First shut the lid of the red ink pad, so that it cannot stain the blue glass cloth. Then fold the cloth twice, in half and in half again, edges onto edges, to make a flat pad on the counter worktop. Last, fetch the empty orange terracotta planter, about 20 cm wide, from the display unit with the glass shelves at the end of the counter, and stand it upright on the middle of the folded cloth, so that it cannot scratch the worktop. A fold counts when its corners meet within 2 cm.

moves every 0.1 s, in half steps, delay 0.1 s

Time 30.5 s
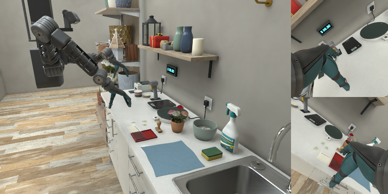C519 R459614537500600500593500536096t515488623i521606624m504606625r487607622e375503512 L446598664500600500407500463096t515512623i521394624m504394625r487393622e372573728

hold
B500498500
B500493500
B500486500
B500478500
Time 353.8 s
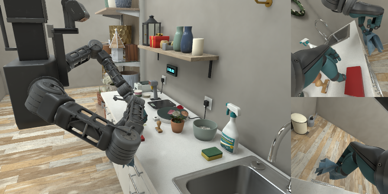C519 R470644477512599502403512481001t514528624i518543623m506545563r490543555e480595398 L486639529512598487430517569052t515487624i521419625m504419626r487419621e413536595

R560508520498504517500
R562506518498508517500
R563508517497512519500
R564510515497514519500
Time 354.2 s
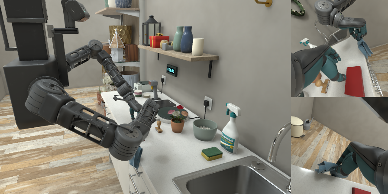C519 R482647481499600500401499485001t514528624i518543623m506545563r490543555e481596405 L486639529512598488430517569052t515487624i521419625m504419626r487419621e413536595

R564512512497514519500e508494542
R560512508500518518500
R555510504501520517500
R545508498501524514500
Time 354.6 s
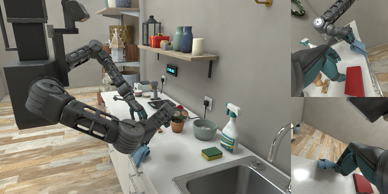C519 R495649484484599500401484496001t514528624i518543623m506545563r490543555e483595414 L486639530512598488430517569052t515487624i521419625m504419626r487419621e413536595

R538506494501526514500
R535506491501528514500
R534506493502528513500
R535506494504528514500
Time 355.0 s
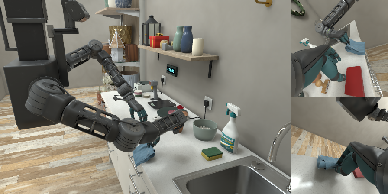C519 R504651483473596504405473514001t514528624i518543623m506545563r490543555e483596417 L486639529512598487430517569052t515487624i521419625m504419626r487419621e413536595

R535506491504526514500
R533506490503526511500
R529504489503528511500
R526504483505530510500
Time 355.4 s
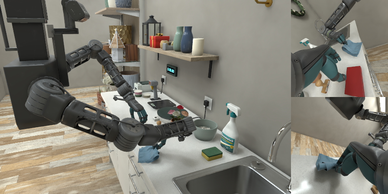C519 R511652481466593513413463532001t514528624i518543623m506545563r490543555e482597419 L486639530512598487430517569052t515487624i521419625m504419626r487419621e413536595

R525504482506530511500
R523506480508528510500
R522504482508528510500
R522504482508530510500
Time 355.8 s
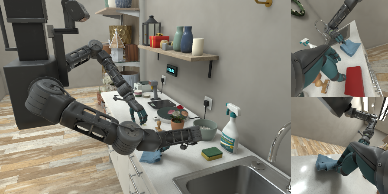C519 R516652478463589525425455548001t514529624i518543623m506545563r490543555e481599415 L486639529512598487430517569052t515487624i521419625m504419626r487419621e413536595

R520504481508528510500e493506469
R519506479508528510500e493506466
R519504476508528510500
R517504472509528508500
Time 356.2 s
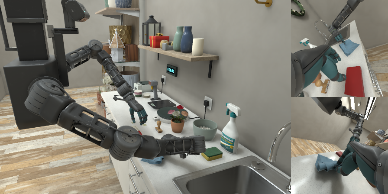C519 R520653474463585538440447560000t514529624i518543623m506545563r490543555e480601408 L486639529512598487430517569052t515487624i521419625m504419626r487419621e413536595

R516506471510528507500
R514506472510528507500
R513504474510526507500
R509502478509520505500
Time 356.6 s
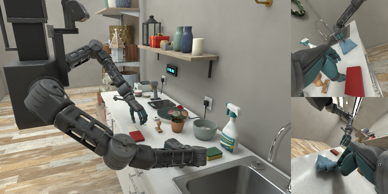C519 R524654469468580550456440567000t514529624i518543623m506545563r490543555e476604399 L486639529512598487430517569052t515487624i521419625m504419626r487419621e413536595

R506502484506514505500
R504500493503508503500
hold
R500500500
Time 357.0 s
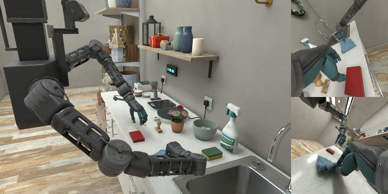C519 R525654466471577557466436569000t514529624i518543623m506545563r490543555e473606395 L486639529512598487430517569052t515487624i521419625m504419626r487419621e413536595

hold
hold
L505500494497494494500
L511500488492486488500
L513500485489480482500
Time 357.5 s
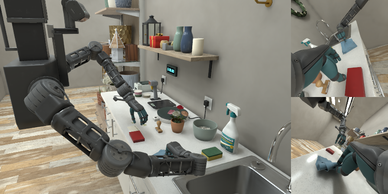C519 R526654466471577558466436569000t514529624i518543623m506545563r490543555e473606394 L487639528515598486429520567052t515487624i521419625m504419626r487419621e412538597

L518500486489478479500e449636551
L521500489488474478500e449634532
L522498488486474477500e454630515
L521502486486474477500
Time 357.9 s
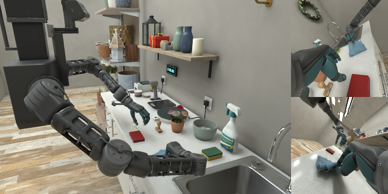C519 R526654466471577557466436569000t514529624i518543623m506545563r490543555e473606395 L492639525532593482422536552052t515487624i521419625m504419626r487419621e402564607

L519500485487474475500
L520504483487474475500
L523506483486474477500
L526510483487476475500
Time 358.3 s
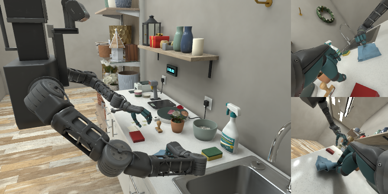C519 R525654466471577557466436569000t514529624i518543623m506545563r490543555e473606394 L497639522550584482422553533052t515487624i521419625m504419626r487419621e394589606

L526510480490478472500
L529514480493480469500
L530518481494482468500
L533522481495484466500e492576434
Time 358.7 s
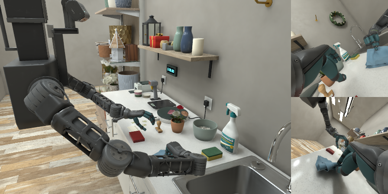C519 R525654466471577557466436569000t514529624i518543623m506545563r490543555e473606394 L503641518569571485431570516052t515487624i521419625m504419626r487419621e391608596

L533524481497484468500
L533524481496484469500
L529524483496484472500
L523518486497488476500
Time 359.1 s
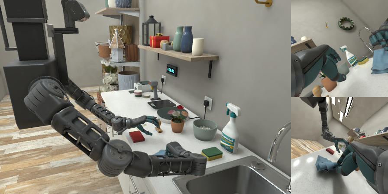C519 R525654466471577557466436569000t514529624i518543623m506545563r490543555e473606395 L511645515584553492447585506052t515487624i521419625m504419626r487419621e390623582

L518512489499492483500
L510504495500496492500
L504500498500498497500
hold
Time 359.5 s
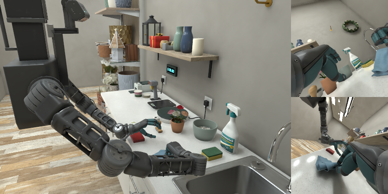C519 R526654466471577557466436569000t514529624i518543623m506545563r490543555e473606395 L514647513590544496456590502052t515487624i521419625m504419626r487419621e393627573

L500500500
L498500496
L495502479500504497500
L492506458500510494500
L491510438498514493500
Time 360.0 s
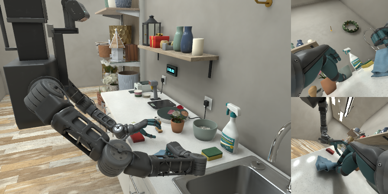C519 R525654466471577558466436569000t514529624i518543623m506545563r490543555e473606395 L514647511590543495457590502052t515487624i521419625m504419626r487419621e393627573

L491510430500516492500
L491506438501514493500
L492506455500510494500
L495504479499506499500
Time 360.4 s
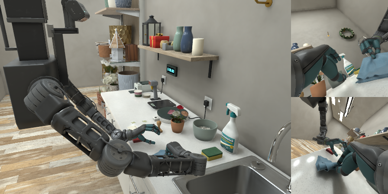C519 R525654466471577557466436569000t514529624i518543623m506545563r490543555e473606395 L512648497591538486462592506052t515487624i521419625m504419626r487419621e397629568

L498502493
hold
hold
R503506497501500501500
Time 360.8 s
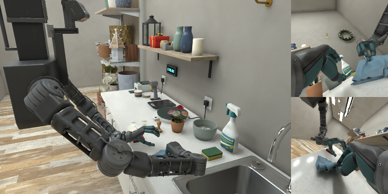C519 R525654466471577557466436569000t514529624i518543623m506545563r490543555e473606395 L511649495591538483463593507052t515487624i521419625m504419626r487419621e397629567

R505512494503500503500
R508514494504500501500
R510514492504500501500
R510514492
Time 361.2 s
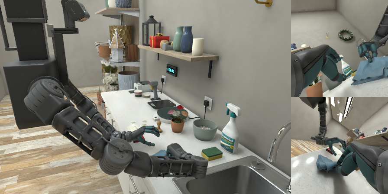C519 R526656465471575559467434567000t514529624i518543623m506545563r490543555e473606397 L511649495591538483463593507052t515487624i521419625m504419626r487419621e397629567

R507512495501500501500
hold
hold
R499500499
